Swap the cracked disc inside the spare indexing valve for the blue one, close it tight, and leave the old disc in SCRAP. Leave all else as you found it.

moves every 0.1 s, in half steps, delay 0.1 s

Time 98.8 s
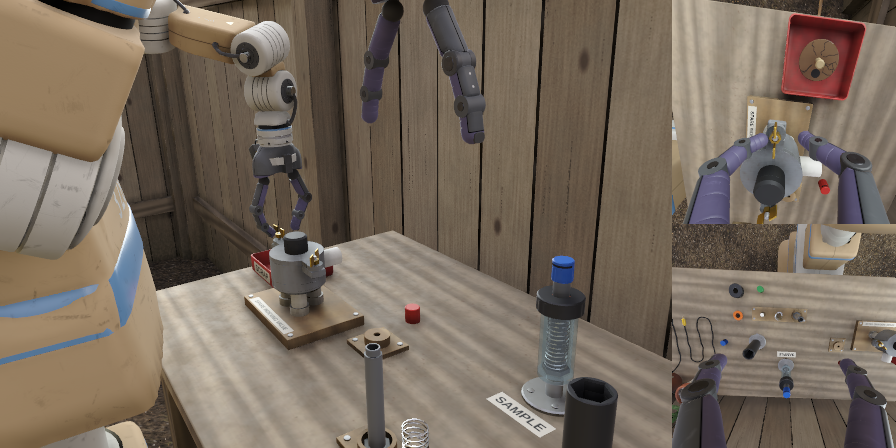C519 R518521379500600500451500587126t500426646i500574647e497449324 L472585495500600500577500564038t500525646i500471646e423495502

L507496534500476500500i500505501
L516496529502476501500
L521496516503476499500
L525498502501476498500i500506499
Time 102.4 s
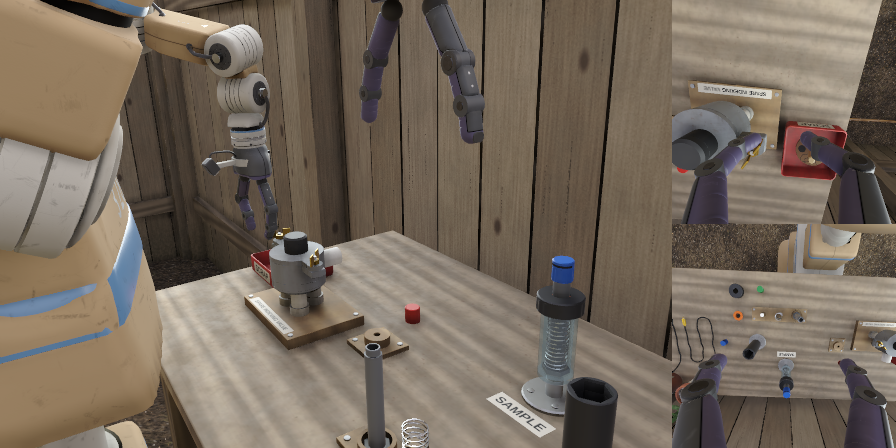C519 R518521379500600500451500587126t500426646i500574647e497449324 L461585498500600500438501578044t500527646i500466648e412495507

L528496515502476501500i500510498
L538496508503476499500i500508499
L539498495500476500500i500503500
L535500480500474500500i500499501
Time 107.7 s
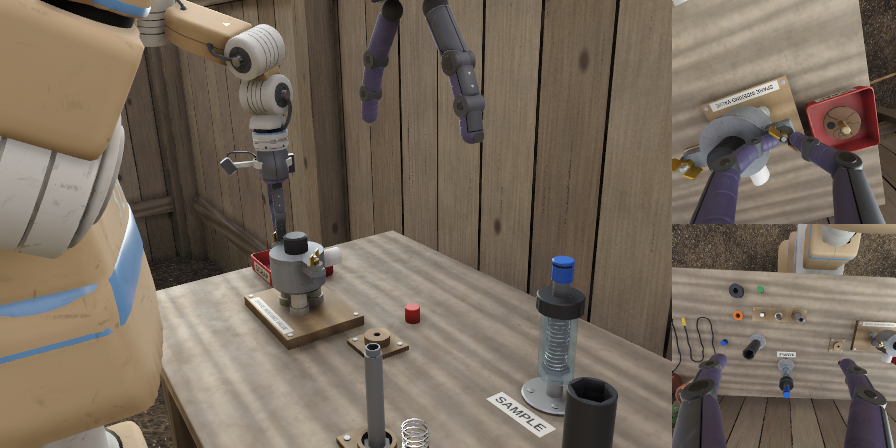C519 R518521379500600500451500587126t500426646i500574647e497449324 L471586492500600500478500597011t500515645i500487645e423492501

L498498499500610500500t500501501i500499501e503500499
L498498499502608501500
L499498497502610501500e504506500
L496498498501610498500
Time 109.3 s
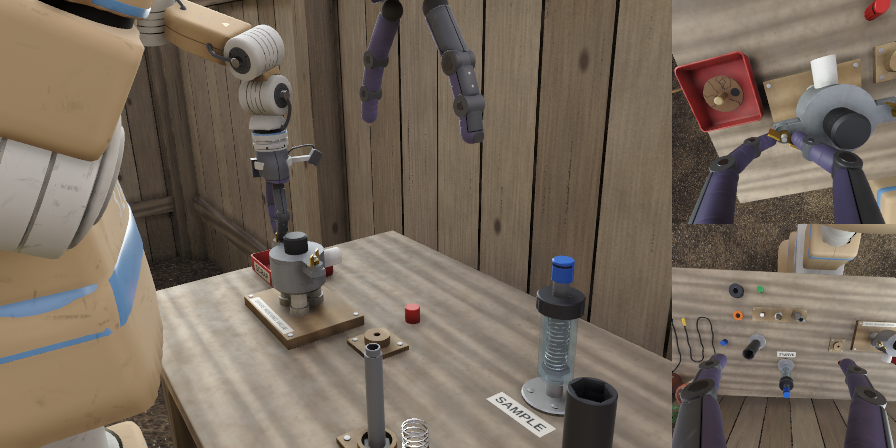C519 R518521379500600500451500587126t500426646i500574647e497449324 L471586492500600500528500404016t500517646i500484646e423491501

Lt500498499i500503499
Lt500495499i500507498
L499496497500496500500t500494498i500509497
L499496497500472500500t500503500i500499499
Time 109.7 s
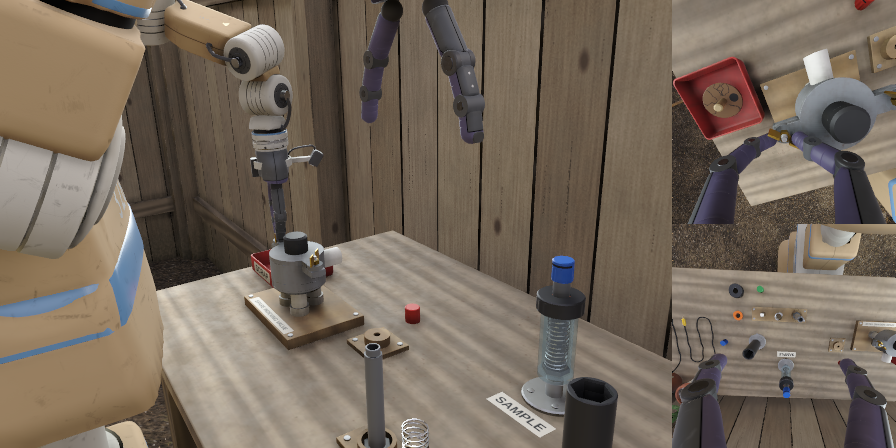C519 R518521379500600500451500587126t500426646i500574647e497449324 L471586492500600500522500402017t500517645i500484646e423491501

L497492497500452500500t500519502i500481502
L499480497500462500500t500530501i500468501
L496468498500484500500t500526500i500471501
L490450493i500482499
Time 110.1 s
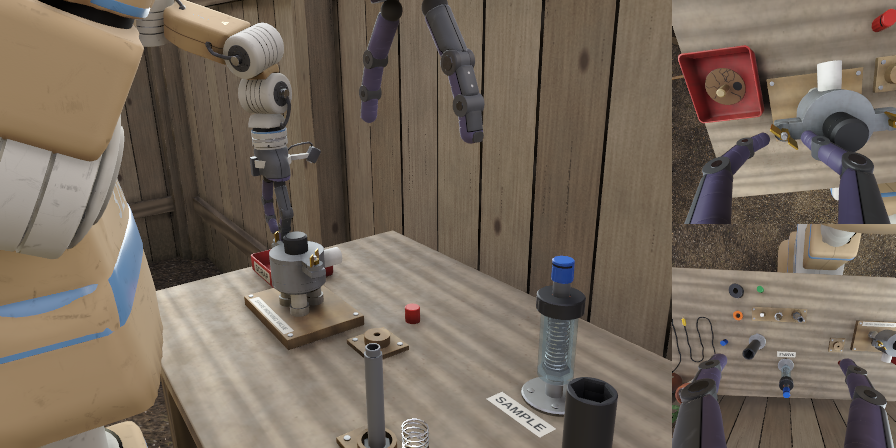C519 R518521379500600500451500587126t500426646i500574647e497449324 L471585492500600500542500409036t500528647i500476647e423491501

L480436485t500508499
L463422475t500505499
L450418469t500501500e453452497
L446428470e456448491
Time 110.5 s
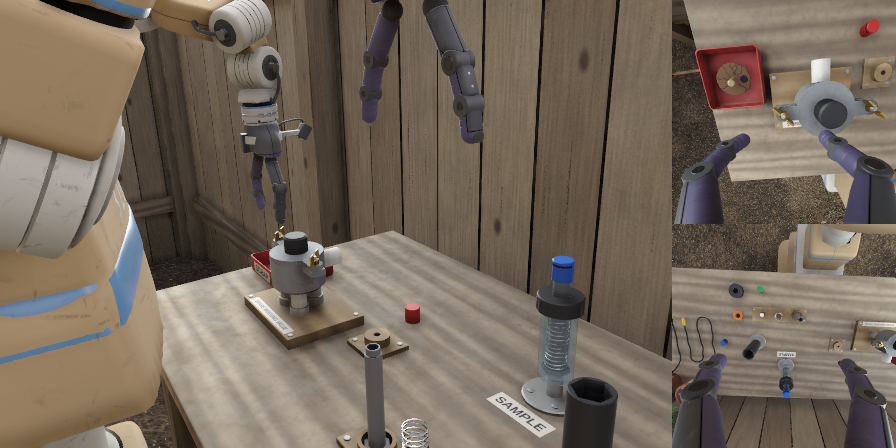C519 R518521379500600500451500587126t500426646i500574647e497449324 L468575490501600500545500411079t500548646i500453647e417485502

L449438471
L462454477
L475470482
L487484490
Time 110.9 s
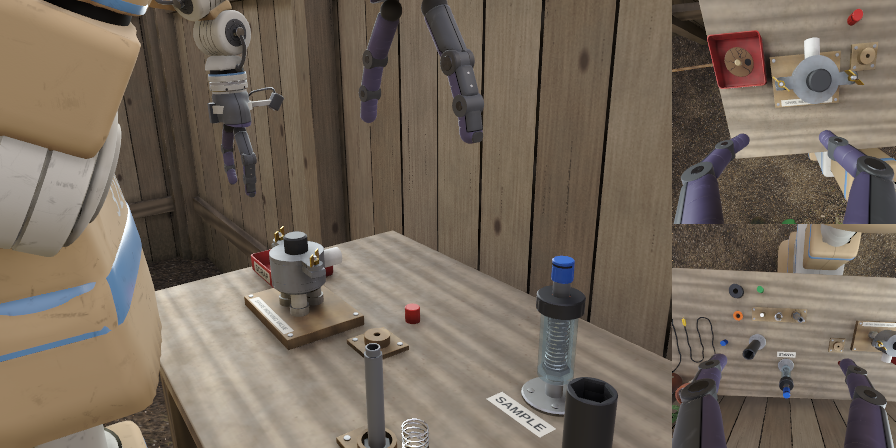C519 R517521379500600500451500587126t500426646i500574647e498449324 L457560484501600500545500411080t500549646i500452647e407476501

L493492495
hold
hold
L499498497
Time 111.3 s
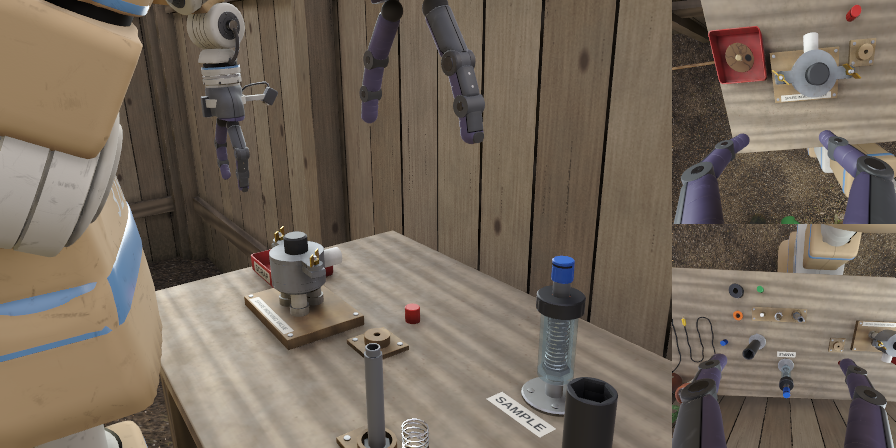C519 R518521379500600500451500587126t500426646i500574647e498449324 L455558483500600500545500411080t500549646i500452647e406476501

hold
hold
hold
hold
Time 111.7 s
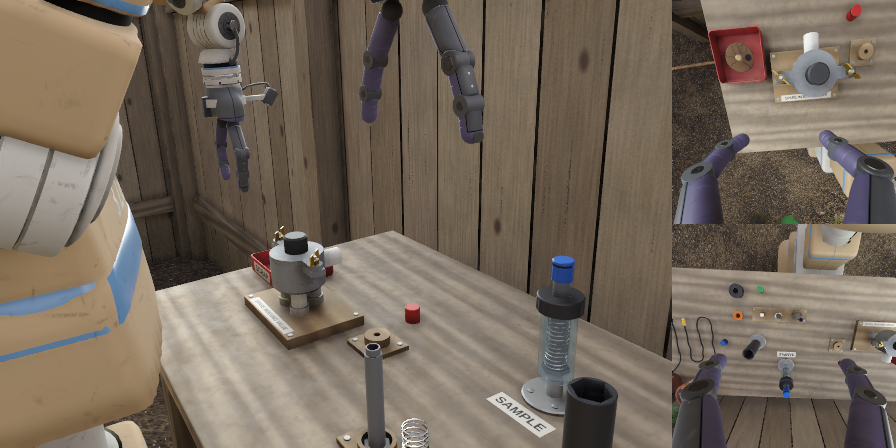C519 R518521379500600500451500587126t500426646i500574647e498449324 L455559483500600500545500411080t500549646i500452647e406476501

hold
hold
hold
hold
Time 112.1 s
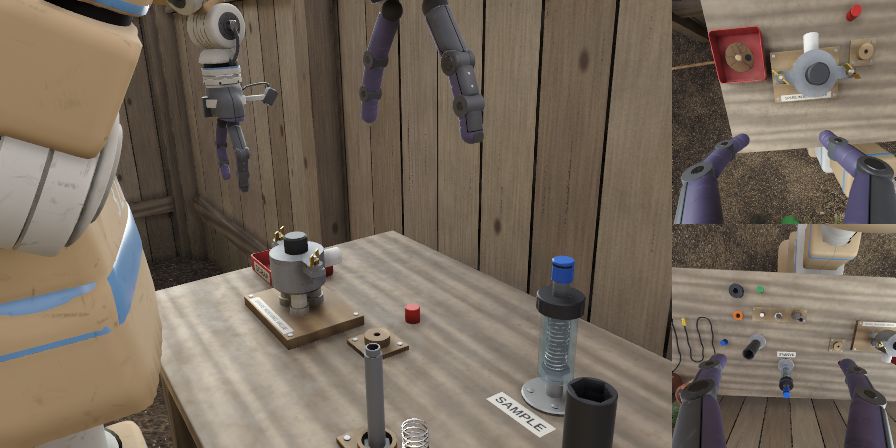C519 R518521379500600500451500587126t500426646i500574647e498449324 L455559483500600500545500411080t500549646i500452647e406476501

done
